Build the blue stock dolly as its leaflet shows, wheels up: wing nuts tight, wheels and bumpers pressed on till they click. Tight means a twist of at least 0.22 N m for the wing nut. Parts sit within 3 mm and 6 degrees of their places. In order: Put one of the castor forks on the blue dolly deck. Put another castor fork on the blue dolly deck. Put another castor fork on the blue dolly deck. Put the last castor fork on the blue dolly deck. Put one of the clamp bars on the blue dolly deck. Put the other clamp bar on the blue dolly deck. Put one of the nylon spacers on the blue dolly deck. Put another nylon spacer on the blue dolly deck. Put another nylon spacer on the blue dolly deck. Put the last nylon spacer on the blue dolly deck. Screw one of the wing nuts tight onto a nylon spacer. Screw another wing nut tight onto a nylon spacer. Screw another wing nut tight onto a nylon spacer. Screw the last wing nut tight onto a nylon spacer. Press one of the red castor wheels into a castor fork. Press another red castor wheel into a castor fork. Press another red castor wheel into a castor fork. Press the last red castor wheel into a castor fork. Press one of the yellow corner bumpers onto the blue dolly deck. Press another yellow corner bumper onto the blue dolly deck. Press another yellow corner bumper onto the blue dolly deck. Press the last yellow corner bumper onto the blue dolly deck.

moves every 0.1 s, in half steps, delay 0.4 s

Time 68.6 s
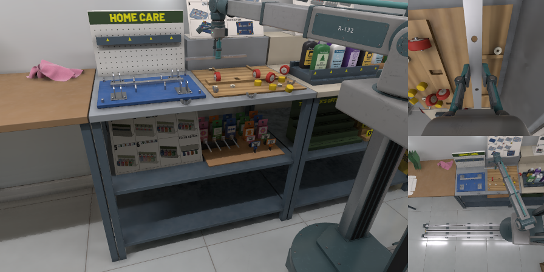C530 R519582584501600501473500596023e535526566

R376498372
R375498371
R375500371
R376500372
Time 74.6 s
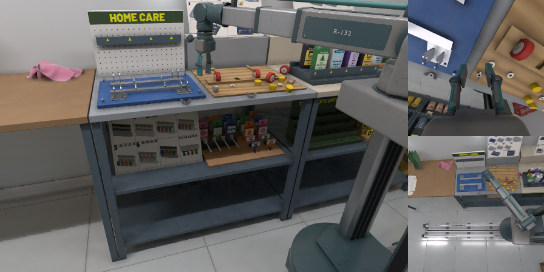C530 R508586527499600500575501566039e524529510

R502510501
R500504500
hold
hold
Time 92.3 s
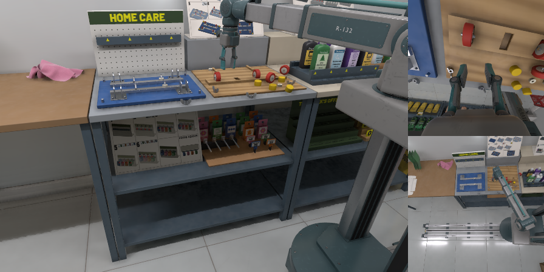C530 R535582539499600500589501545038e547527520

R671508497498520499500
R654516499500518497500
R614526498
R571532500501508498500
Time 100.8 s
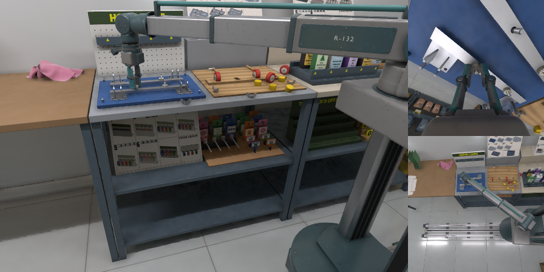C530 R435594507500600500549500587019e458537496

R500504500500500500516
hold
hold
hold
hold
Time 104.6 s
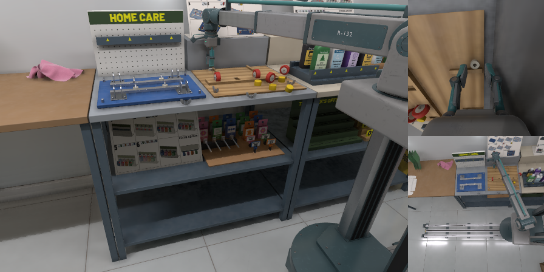C530 R514595602500600500475500597038e527538581

R491522493
R491530493
R494528495
R498522499
R500516500
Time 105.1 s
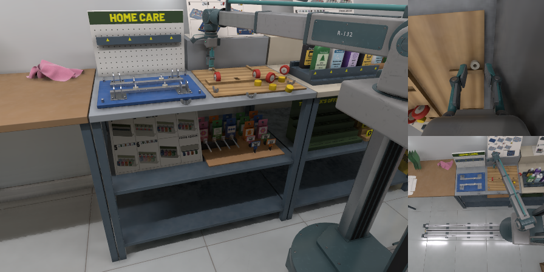C530 R513596602500600500475500597038e527538581

R500508500
hold
R500500500500500500462
hold
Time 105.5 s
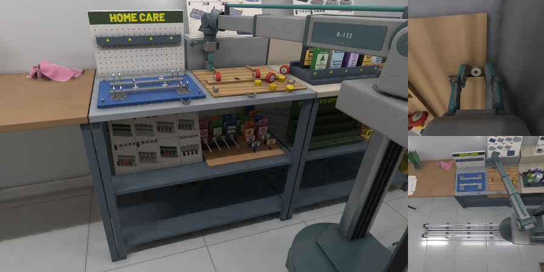C530 R512601601500600500475500597038e526542580

hold
hold
hold
hold
hold
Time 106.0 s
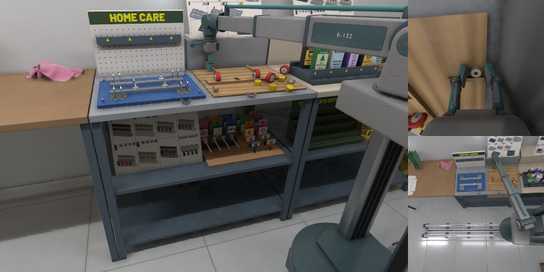C530 R512601601500600500475500597038e526543580

hold
hold
hold
R498472499
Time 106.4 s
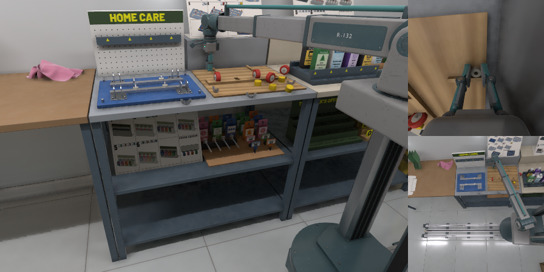C530 R512601601500600500475500597020e526543580

R494444495500498500500
R473408476500494500500
R446396452500492500500
R411412425500490500500
R386442405500488500500
R372472394500488500500
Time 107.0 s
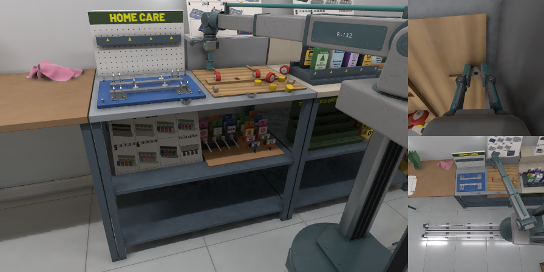C530 R512598601500600500475500597020e526540580

R366490389500488500500
R364496388500488500500
R363500387500488500500
R364500385500488500500
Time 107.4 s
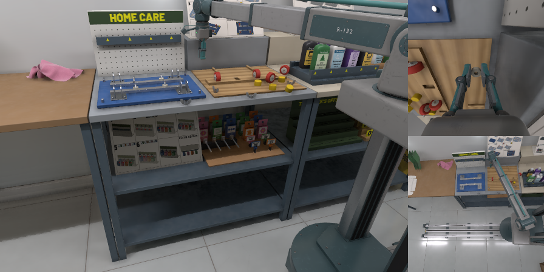C530 R500583591500600500470500595020e515527571

R364500385499488502500
R364500385499488502500
R363500387499488502500
R363502387500488500500
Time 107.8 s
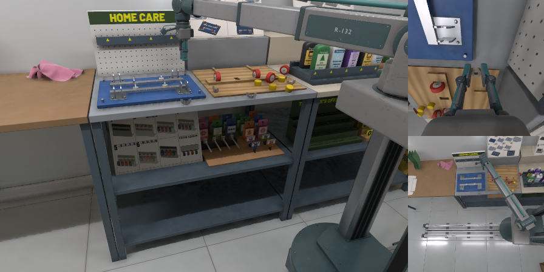C530 R478582572500600501463500593020e495526554

R365504387500488500500
R373508393500488500500
R386516403499490502500
R416526429499492502500
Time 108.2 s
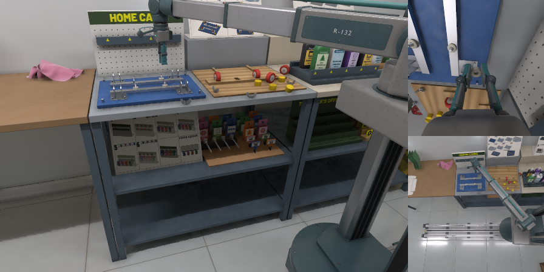C530 R455582553500600500457500590020e475526538

R448532456
R476528481
R491518493
hold
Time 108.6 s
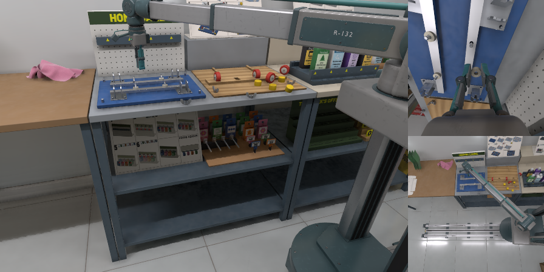C530 R433583535500600501451500587020e455527522

R498504499
R500502500
hold
hold
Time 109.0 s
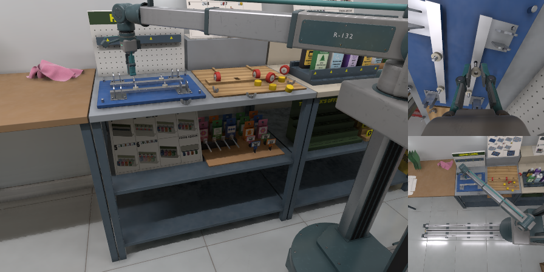C530 R427587530500600500449500586020e449531517

hold
R500504500
R501510498
R501514498
R500514500
R500514500
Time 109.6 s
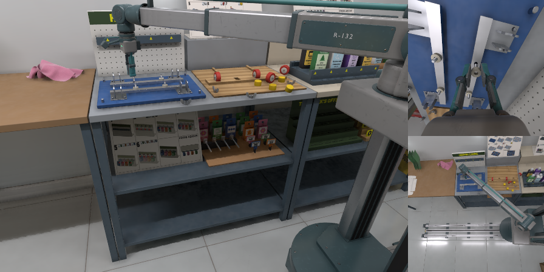C530 R427588529500600500449500586020e449531517

R500514500
R500514500
R500514500
R500514500
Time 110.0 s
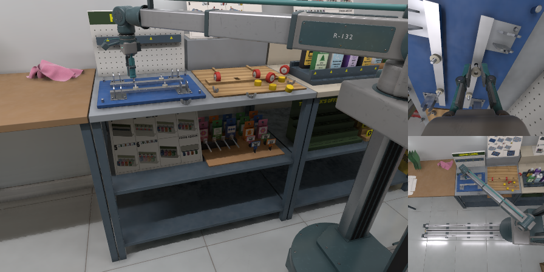C530 R427590529500600500449500586020e449533517

R500514500
R500514500
R500514500
R500514500
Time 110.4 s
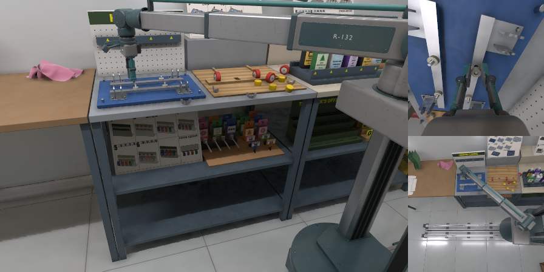C530 R427592529500600500449500586020e449535517

R500512500
R500508500
hold
hold
